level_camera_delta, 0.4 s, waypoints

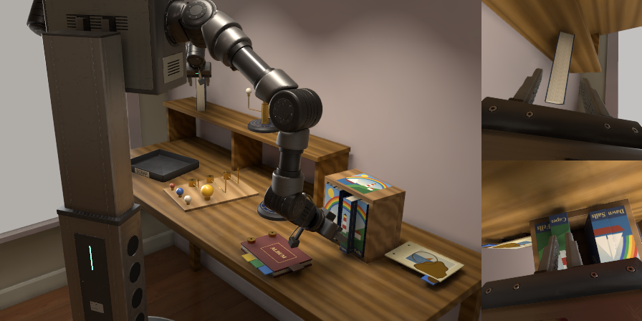R 289 719 1294, 67 62 40, -52 1 86, 13. L -177 448 2153, -1 71 71, -100 0 -2, 62. Base. Camera 788, 0 35 94, 100 0 0

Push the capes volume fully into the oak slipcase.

R524501514500500500500 L501501501500500500500 B500500500
